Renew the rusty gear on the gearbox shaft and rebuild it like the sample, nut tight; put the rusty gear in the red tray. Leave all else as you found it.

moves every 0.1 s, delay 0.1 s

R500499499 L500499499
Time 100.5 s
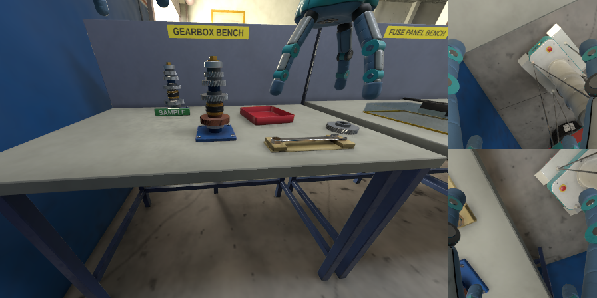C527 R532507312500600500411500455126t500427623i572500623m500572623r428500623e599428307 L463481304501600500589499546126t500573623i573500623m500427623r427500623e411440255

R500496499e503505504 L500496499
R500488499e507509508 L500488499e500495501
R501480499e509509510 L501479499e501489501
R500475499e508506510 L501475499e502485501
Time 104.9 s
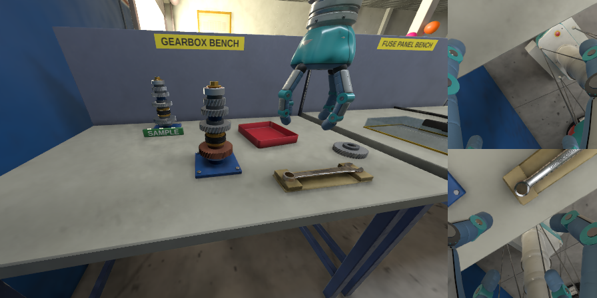C527 R537521319500600500549500413071t500456623i541500623m500541623r459500623e608457315 L440481284500600501589499546126t500573623i573500623m500427623r427500623e386446238

R505512505501456500500t500503499i496500499m500496499r504500499
R505512505500456500500t500518496i482500495m500482495r518500495e501505500
R505512506500457500500t500497501i513500503m500513503r487500503e503502499
R505512506500456500500
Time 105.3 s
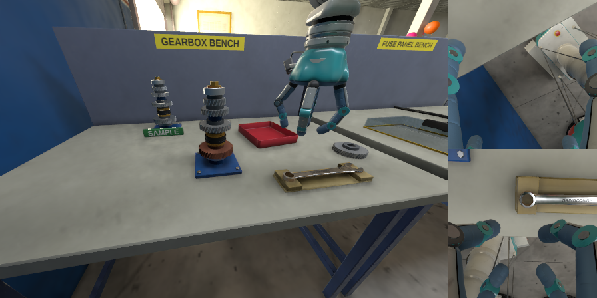C527 R539527322500600500592500460045t500468621i526500620m500526620r474500620e609459315 L440482284500600501589499546126t500573623i573500623m500427623r427500623e386446239

R505512506500456500500t500492502
R504512506500456501500
R505512505500457501500
R505512506501456500500
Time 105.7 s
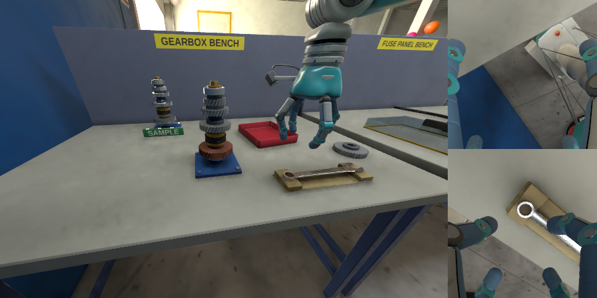C527 R540532324500600500599500516065t500460623i539500623m500539623r461500623e609462315 L440481284500600501589499546126t500573623i573500623m500427623r427500623e386445239

R505512506501457500500
R504511505500459500500e499502501
R504509504500464500500
R503506503500473501500
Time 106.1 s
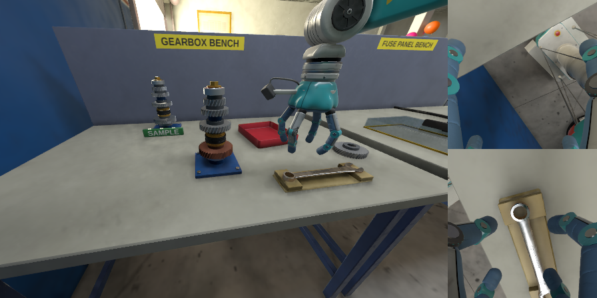C527 R542538327500600500572500569066t500460623i540500623m500540623r460500623e610464315 L440482284500600501589499546126t500573623i573500623m500427623r427500623e386446239

R502505502500482500500 L500499499
R501502501500490500500
hold
hold
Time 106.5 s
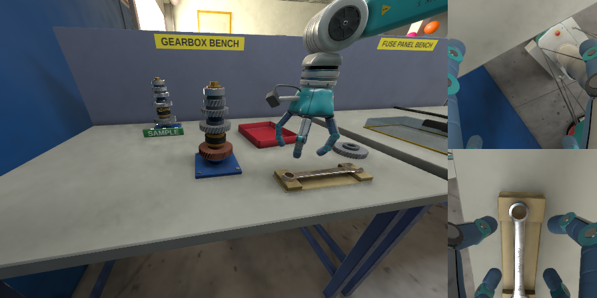C527 R543540328500600500554500584066t500460623i540500623m500540623r460500623e610465315 L440482284500600501589499546126t500573623i573500623m500427623r427500623e386446238

hold
hold
hold
R501497499 L501497499
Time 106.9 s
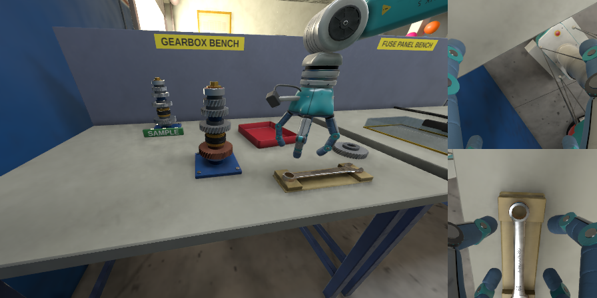C527 R543540328500600500554500584066t500460623i540500623m500540623r460500623e610465315 L440482284500600501589499546126t500573623i573500623m500427623r427500623e386446239

hold
hold
L500499499
hold
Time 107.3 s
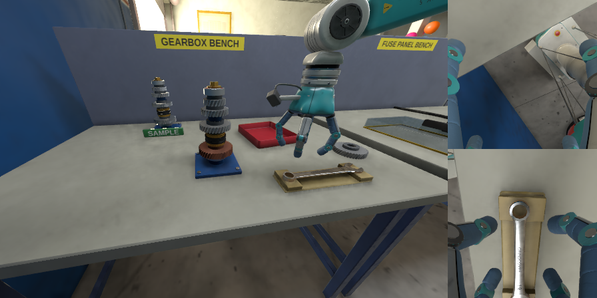C527 R543540328500600500554500584066t500460623i540500623m500540623r460500623e610465315 L440481284500600501589499546126t500573623i573500623m500427623r427500623e386445239

R501499499t500504500i496500500m500496500r504500500
R506502500t500512500i488500500m500488500r512500500
R513506501t500512500i488500500m500488500r512500500
R523512502501501500500t500510498i484500496m500484496r516500496
R531517503t500502500i497500500m500497500r503500500
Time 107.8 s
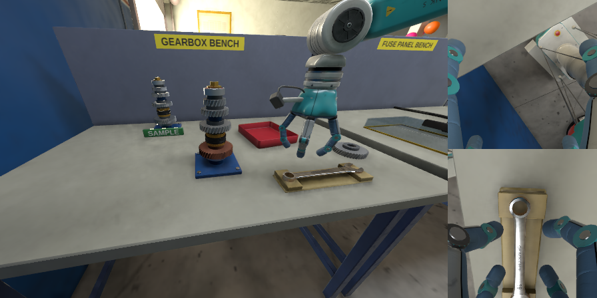C527 R545541328500600500554500584049t500469623i532500624m500532624r468500624e612465314 L440481284500600501589499546126t500573623i573500623m500427623r427500623e386445238

R533519504t500510497i486500495m500486495r514500495
R530518504t500520491i474500487m500474487r526500487
R522516503t500503499i495500499m500495499r505500499
R513514501t500492503i511500504m500511504r489500504
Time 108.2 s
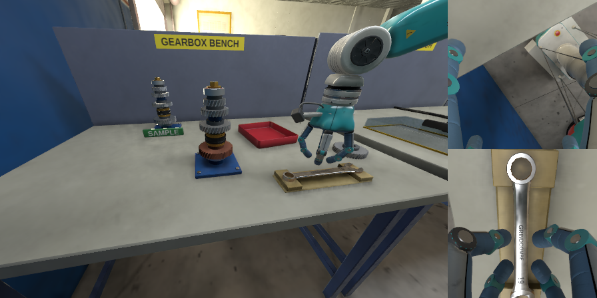C527 R558549330500600500555500584022t500481620i517500619m500517619r483500619e619464308 L440481284500600501589499546126t500573623i573500623m500427623r427500623e386445239

R506513500
R502512500i512500504m500512504r488500504
R501512500
R500510499
